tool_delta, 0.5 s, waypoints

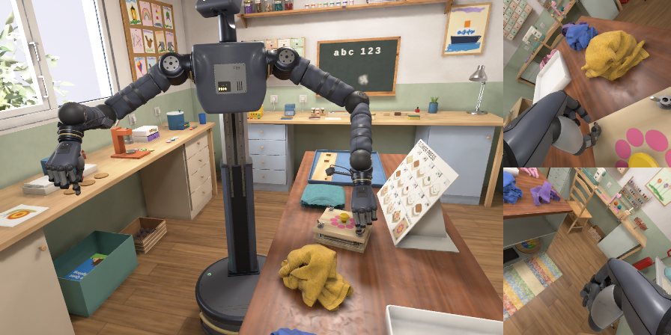R -502 334 804, -1 100 0, 6 0 -100, 0, tips 21 44 80, 17 48 125, 6 43 74, -10 40 66, -22 39 60. L 325 545 897, 11 99 -3, 30 0 95, 9, tips 15 -30 124, 16 -64 125, 6 -43 75, -10 -40 66, -21 -39 60. Base. Camera 629, -2 34 94, 100 5 0

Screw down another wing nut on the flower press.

R500500500t500500500i500500500m500500500r500499501l500500500 L495501488497517391498t500499500i500502500m500500500r500500501l501500500 B500500500
